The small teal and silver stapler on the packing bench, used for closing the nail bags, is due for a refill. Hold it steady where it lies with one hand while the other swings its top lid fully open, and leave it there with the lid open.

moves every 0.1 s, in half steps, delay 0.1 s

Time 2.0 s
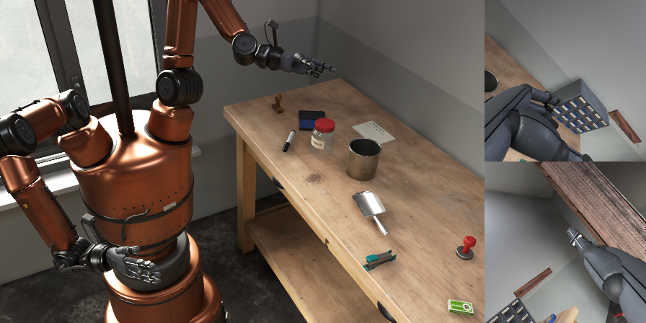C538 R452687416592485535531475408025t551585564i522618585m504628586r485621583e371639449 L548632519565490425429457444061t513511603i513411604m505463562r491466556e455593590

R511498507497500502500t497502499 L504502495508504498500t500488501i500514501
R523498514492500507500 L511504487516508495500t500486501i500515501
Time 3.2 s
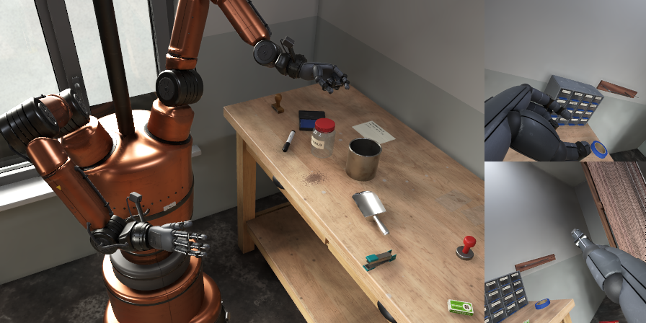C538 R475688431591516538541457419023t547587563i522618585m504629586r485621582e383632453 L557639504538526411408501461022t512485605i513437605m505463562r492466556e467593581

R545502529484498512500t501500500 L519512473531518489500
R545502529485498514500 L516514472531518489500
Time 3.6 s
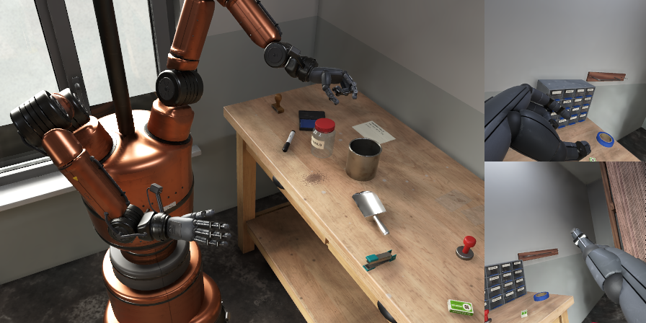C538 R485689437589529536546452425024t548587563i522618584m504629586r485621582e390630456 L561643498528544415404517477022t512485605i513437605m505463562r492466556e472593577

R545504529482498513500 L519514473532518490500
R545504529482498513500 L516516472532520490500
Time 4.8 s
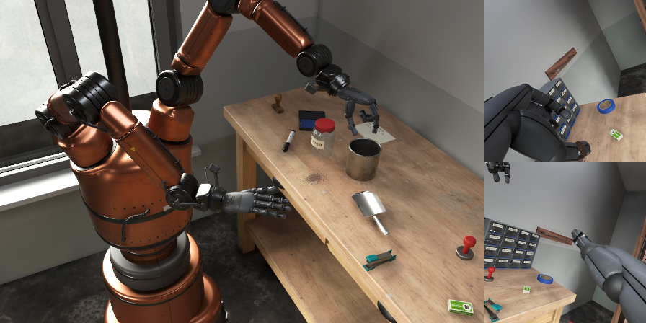C538 R515695456575563521563443447024t547587563i522618584m504629586r485621582e413626471 L571655480517587454415537538022t512485605i513437605m505463562r492466556e488599561

R544510530484500512500 L514520473532520490500
R544510530484500512500 L514520473532518490500
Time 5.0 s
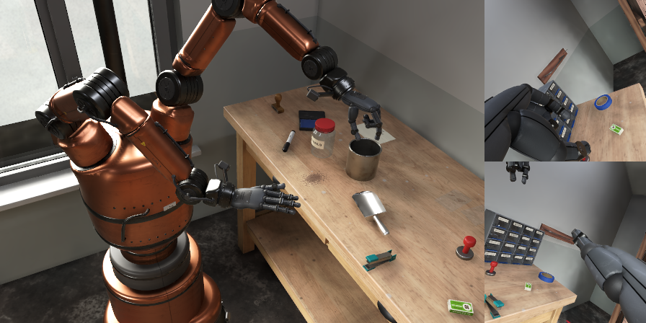C538 R520697459572568517566443451024t547587563i522618584m504629586r485621582e418626475 L573658477517591463420535549022t512485605i513437605m505463562r492466556e491600558

R545512529484500512500 L515520470531518489500
R545512529484498512500 L513520471531518489500e527524472
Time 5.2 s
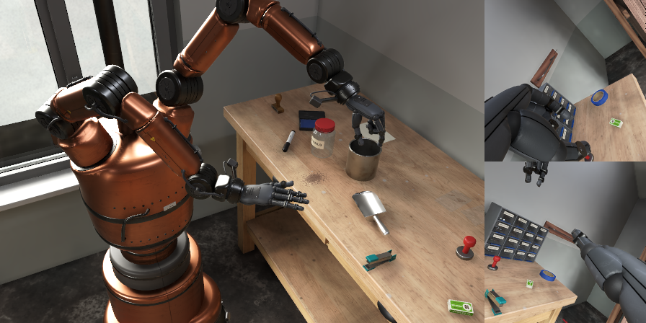C538 R525698462568572513569443455024t547587563i522618584m504629586r485621582e422626479 L574660474519594473425531558022t512485605i513437605m505463562r492466556e494603555

R545512529484498512500 L514520473531518489500
R545512529484500512500 L515520475531518489500
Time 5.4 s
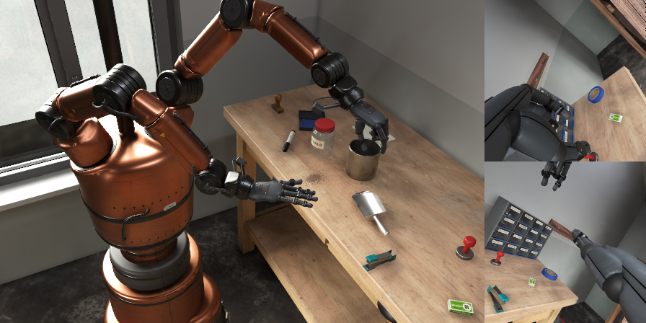C538 R530700465565576509572444459024t547587563i522618584m504629586r485621582e426627483 L576663471521596483431527567022t512485605i513437605m505463562r492466556e497605551

R544514530484500512500 L511520472531518489500
R544514530484498512500 L511522472531518489500
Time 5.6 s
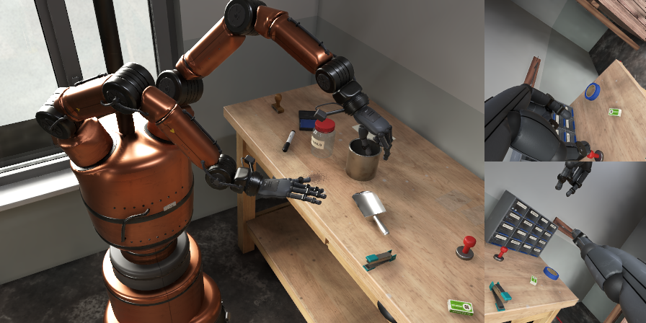C538 R535701468561579504574445462024t547587563i522618584m504629586r485621582e430629488 L578665468525597492437522575022t512485605i513437605m505463562r492466556e500608548

R544514527484498512500 L511522472531520489500
R544514527484500512500 L511524472531520489500
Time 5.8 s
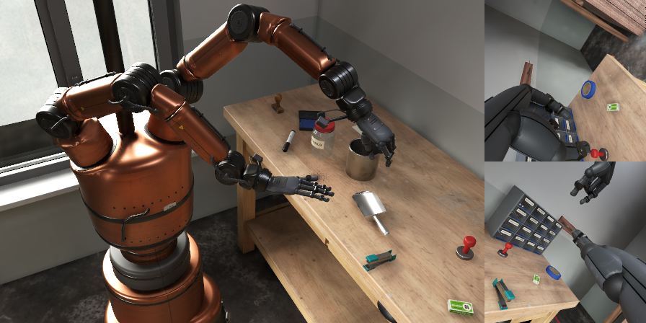C538 R539703471558582500577446466024t547587563i522618584m504629586r485621582e434631492 L579668466529596502443515581022t512485605i513437605m505463562r492466556e502611543

R544514530484500512500 L512524474531518489500
R536512525486500511500 L510518478525514492500
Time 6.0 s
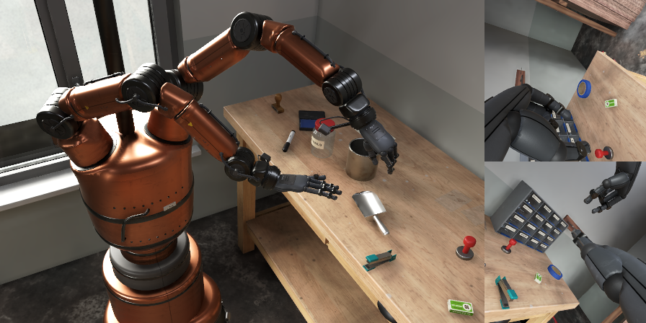C538 R544705474554584495580448470024t547587563i522618584m504629586r485621582e438634498 L580671463533594511450508586022t512485605i513437605m505463562r492466556e504615539

R524508516490500506500 L505512485517510494500
R512504509495500503500 L500506493510506497500
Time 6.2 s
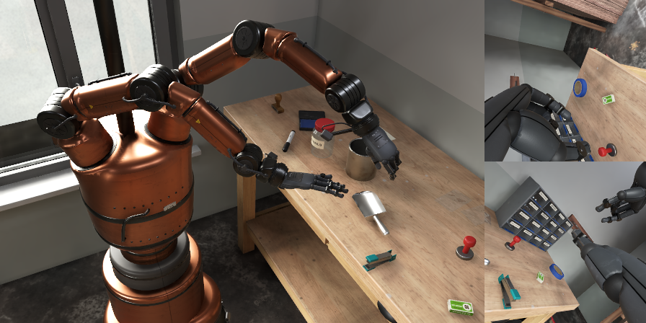C538 R548706476550586491582449473024t547587563i522618584m504629586r485621582e441637503 L582673461537592517455502589022t512485605i513437605m505463562r492466556e505619535

R502500503
L500498500
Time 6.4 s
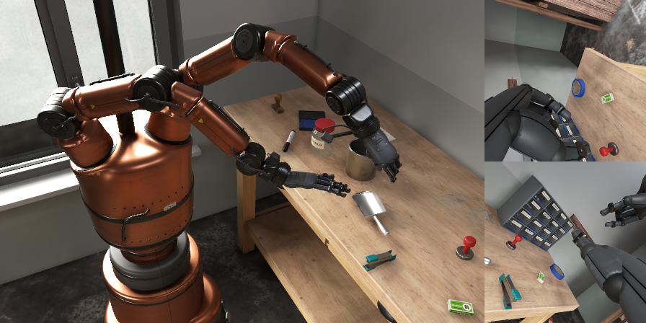C538 R549707477549586490582450473024t547587563i522619584m504629586r485621582e443638505 L582673460538591519456499590022t512485605i513437605m505463562r492466556e506620533

hold
hold
R500502500 L498502501
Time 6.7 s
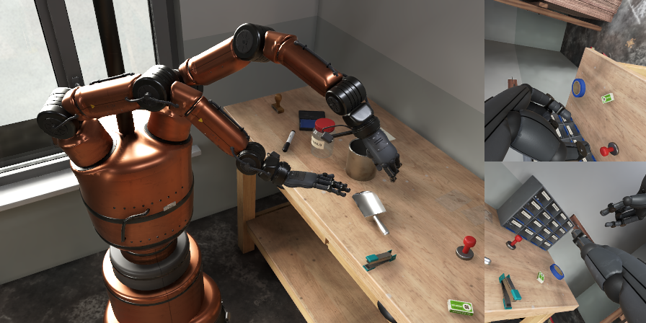C538 R549707477550586490582450473024t547587563i522619584m504629586r485621582e443638505 L582673460538591519456500590022t512485605i513437605m505463562r492466556e506620533

R500510500e501512502 L498510501e498510501
R498520501e499522503 L500520500e498522501
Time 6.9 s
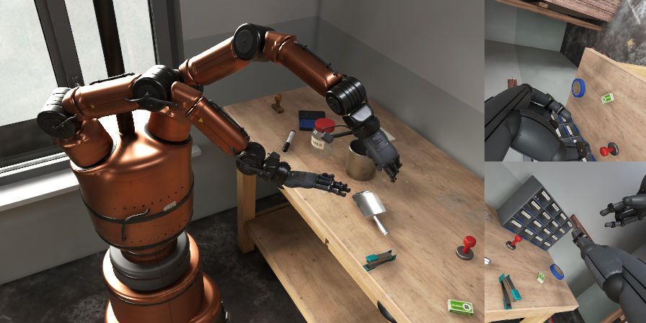C538 R549707477550586490582450473024t547587563i522619584m504629586r485621582e443638505 L582673460538591519456500590022t512485605i513437605m505463562r492466556e506620533

R498530501e499530503 L500530500e500532500
R500536500e500538500 L500536500e501536502
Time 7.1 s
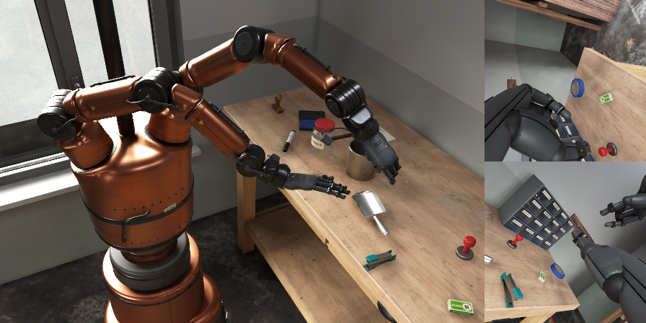C538 R549709477550586490582450473024t547587563i522619584m504629586r485621582e443641505 L582676460538591519456500590022t512485605i513437605m505463562r492466556e506623533

R500546500e502544499 L498544501e501540502
R500546500i500501499e502546499 L498548501e500540500
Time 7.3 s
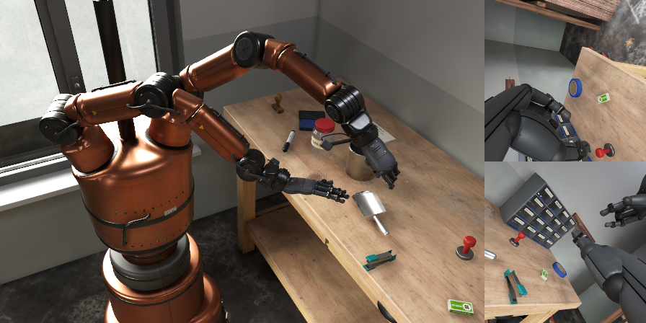C538 R549713477550586490582450473024t547587563i522619584m504629586r485621582e443645505 L582680460538591519456500590022t512485605i513437605m505463562r492466556e506627533

R500544500e502544499 L500546500e500540500
R498538501i500502498e500538500 L500536500e500538500
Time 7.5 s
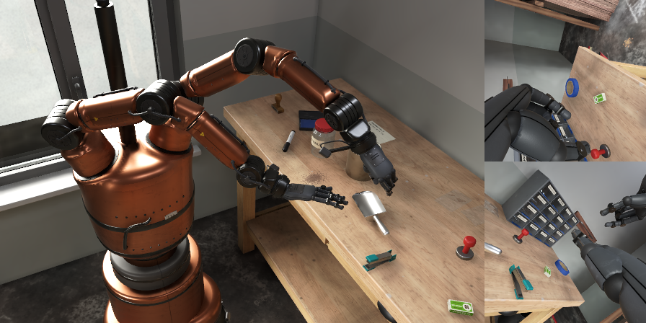C538 R549719477550586490582450473024t547587563i522619584m504629586r485621582e443650505 L582685460538591519456500590022t512485605i513437605m505463562r492466556e506631533

R498538501e500538500 L500536500e498538501
R498536501e500538500 L498534501e498538501
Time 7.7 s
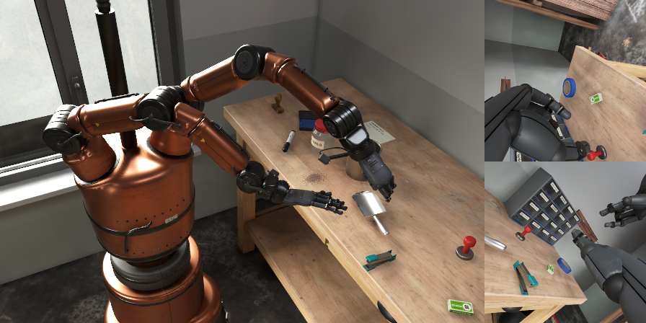C538 R549723477550586490582450473024t547587563i522620583m504629586r485621582e443654505 L582690460538591519456500590022t512485605i513437605m505463562r492466556e506635533

R500538500i500501499e500540500 L498538501e498540501
R500540500e500542500 L500540500e500540500
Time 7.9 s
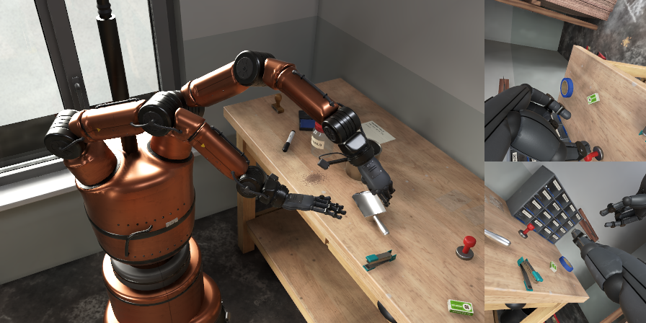C538 R549727477550586490582450473025t547587563i522621582m504629586r485621582e443659505 L582694460538591519456500590022t512485605i513437605m505463562r492466556e506640533

R500540500e500540500 L500540500e500540500
R500536500e500538500 L500536500e500538500
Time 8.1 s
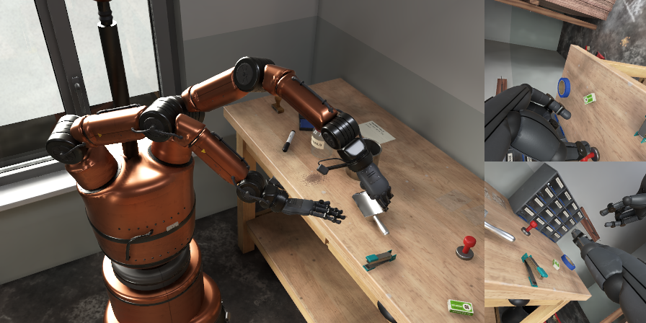C538 R549732477550586490582450473025t547587563i522621581m504629586r485621582e443663505 L582699460538591519456500590022t512485605i513437605m505463562r492466556e506644533

R498536501e500538500 L498536501e498538501
R498538501e500540500 L498538501e498540501
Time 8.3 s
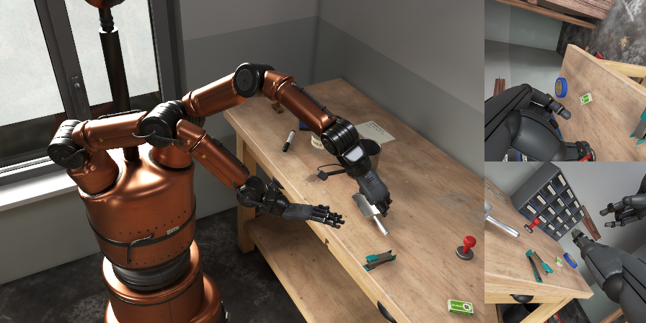C538 R549736477550586490582450473025t547587563i522621581m504629586r485621582e443667505 L582703460538591519456500590022t512485605i513437605m505463562r492466556e506648533

R500542500e500542500 L500540500e500542500
R500538500e500540500 L500538500e500540500
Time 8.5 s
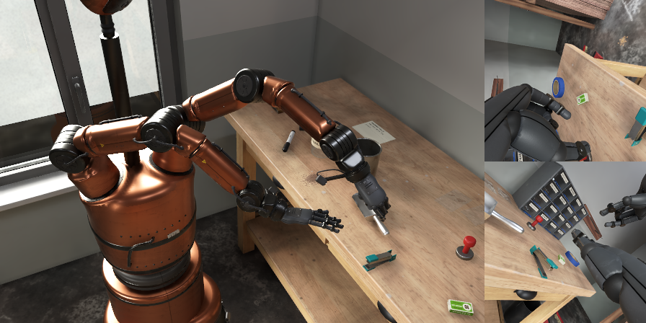C538 R549741477550586490582450473025t547587563i522621581m504629586r485621582e443672505 L582707460538591519456500590022t512485605i513437605m505463562r492466556e506653533

R500540500e500540500 L500540500e500540500
R498540501e500540500 L498540501e500540500
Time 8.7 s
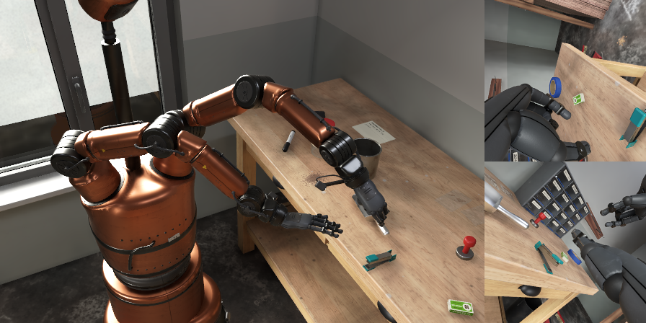C538 R549745477550586490582450473025t547587563i522621581m504629586r485621582e443676505 L582712460538591519456500590022t512485605i513437605m505463562r492466556e506657533

R498538501e500540500 L498538501e499540503
R500538500e500540500 L500538500e500540500
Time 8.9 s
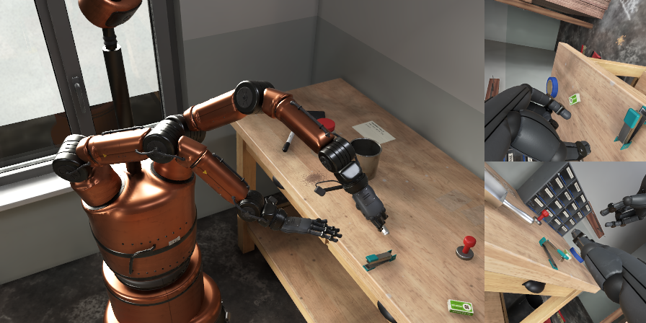C538 R549750477550586490582450473025t547587563i522621581m504629586r485621582e443681505 L582716460538591519456500590022t512485605i513437605m505463562r492466556e506662533

R500538500e500540500 L500538500e500538500
R500536500e500538500 L500536500e500538500
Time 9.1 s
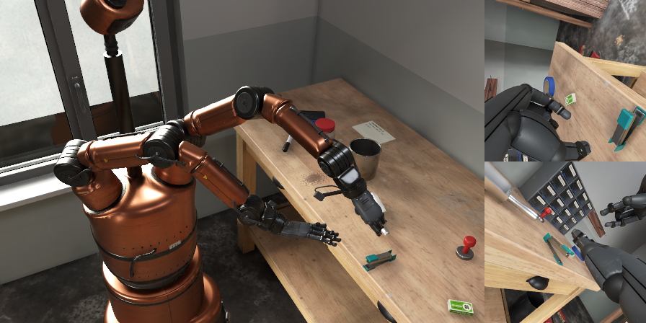C538 R549754477550586490582450473025t547587563i522621581m504629586r485621582e443685505 L582720460538591519456500590022t512485605i513437605m505463562r492466556e506666533

R500536500e500538500 L500536500e498538501
R498532501e498534501 L498532501e498538501
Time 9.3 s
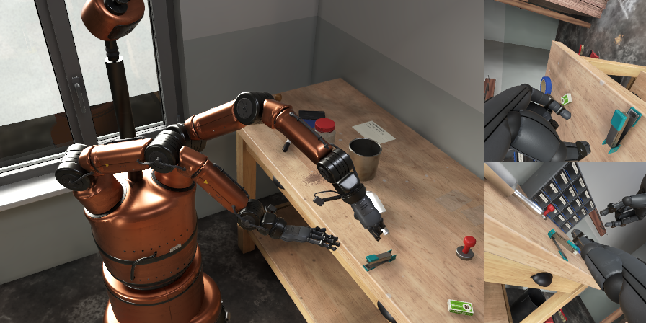C538 R549758477550586490582450473025t547587563i522621581m504629586r485621582e443689505 L582725460538591519456500590022t512485605i513437605m505463562r492466556e506670533

R498524501e496528500 L498524501e498534501
R500512500e497516499 L500512500e498522501
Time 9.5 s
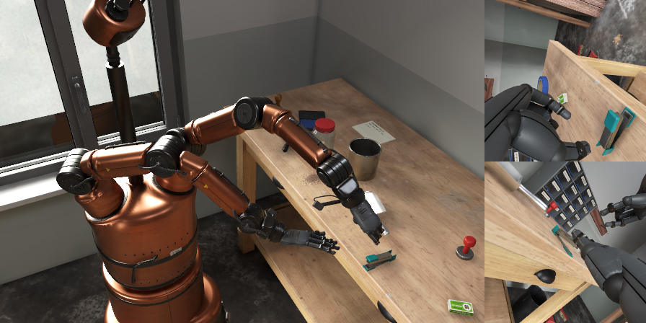C538 R549762477550586490582450473025t547587563i522621581m504629586r485621582e443693505 L582729460538591519456500590022t512485605i513437605m505463562r492466556e506675533

Re500506500 Le500506500
hold
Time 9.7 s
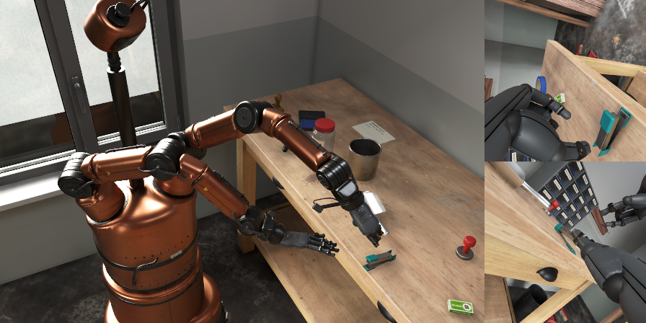C538 R549764477549586490582450473025t547587563i522621581m504629586r485621582e443695505 L582730460538591519456500590022t512485605i513437605m505463562r492466556e505677533

hold
hold
